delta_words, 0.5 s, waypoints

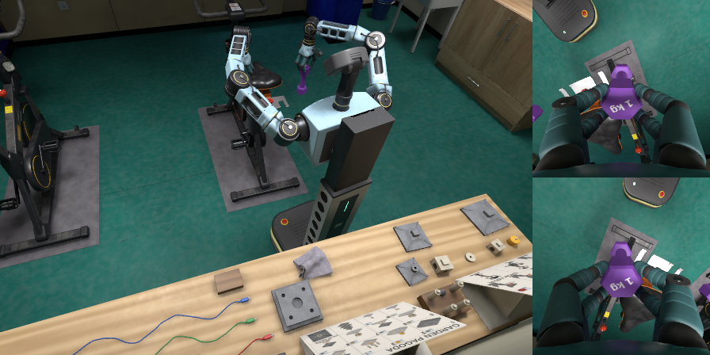R 244 930 1490, 0 100 -1, -73 -1 -69, 30, tips 19 -23 130, 19 23 131, -19 23 130, -19 -22 130. L -79 929 1386, 1 100 0, -99 1 12, 30, tips 19 23 130, 19 -23 131, -19 -22 131, -19 23 131. Base. Camera 1206, 3 78 62, 100 -4 0

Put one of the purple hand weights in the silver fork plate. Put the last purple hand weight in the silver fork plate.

R right 1 up 4 near 2 tipaway 0 close 15t499520493i503466483m503467483r503532484 L right 1 up 4 near 2 tipaway 0 close 15t499479492i501534482m501533483r501468484 B500501481
